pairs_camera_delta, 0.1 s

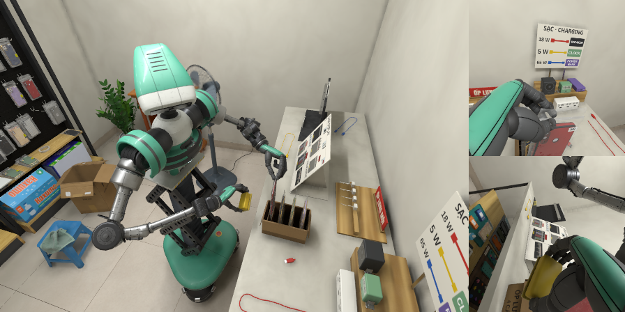R 33 203 1091, 79 43 43, 21 -86 47, 71, tips 15 3 124, 21 89 125, 4 90 125, -12 90 121, -27 85 109. L 161 81 937, 0 99 -16, -93 5 36, 0, tips 16 -41 124, 24 -53 125, 4 -52 124, -10 -43 56, -22 -42 51. Base. Camera 1828, -5 -77 -63

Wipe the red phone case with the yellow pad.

R: position x=+0 y=+0 z=+0 grip=-15 thumb thumb_x=-1 thumb_y=+15 thumb_z=+0 index index_x=-1 index_y=-8 index_z=+0 middle middle_x=+0 middle_y=-4 middle_z=+0 ring ring_x=+0 ring_y=-2 ring_z=+0 | L: position x=+1 y=+12 z=+8 rotation rx=-0.4 ry=+0.5 rz=+0.2 thumb thumb_x=+3 thumb_y=-22 thumb_z=-9 index index_x=-3 index_y=+10 index_z=-4 middle middle_x=+1 middle_y=+6 middle_z=-3 ring ring_x=+0 ring_y=+0 ring_z=+0 little little_x=+0 little_y=+0 little_z=+0 | base forward=+0 left=+0 turn_left=+0.0
